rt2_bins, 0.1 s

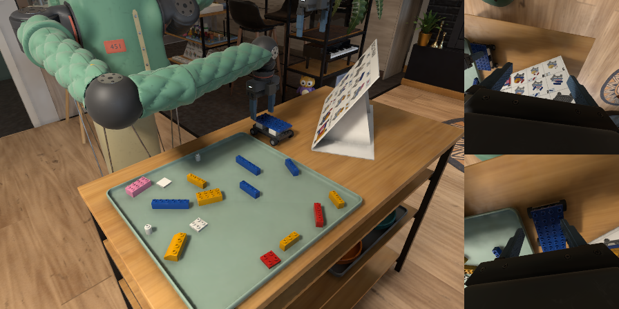R 516 309 87, 0 0 -100, -9 100 0, 73. L 438 601 300, 0 0 -100, 0 100 0, 110. Base. Camera 1260 -321 558, -69 46 -55, 57 82 -3

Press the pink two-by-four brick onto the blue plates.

0 130 110 127 129 129 130 86 128 127 128 128 128 128 0 128 128 128
